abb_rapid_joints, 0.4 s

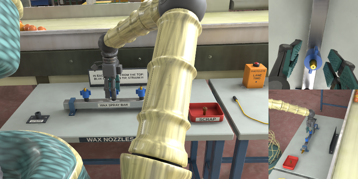R joints 132 8 42 86 -39 -63 135, 790 43 100, -1 1 -100, 100 4 -1, 58. Torso joints 451. Camera -160 -287 623, 86 21 -46, 21 -98 -5
MoveAbsJ [131.7,7.6,42.0,86.3,-38.5,-63.2,134.7], vmax, fine, tool0;
g_MoveTo 58.2;
Set_torso [450.5];

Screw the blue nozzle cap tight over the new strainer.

MoveAbsJ [127.0,12.2,50.6,86.5,-48.5,-68.2,93.3], vmax, fine, tool0;
Set_torso [449.5];
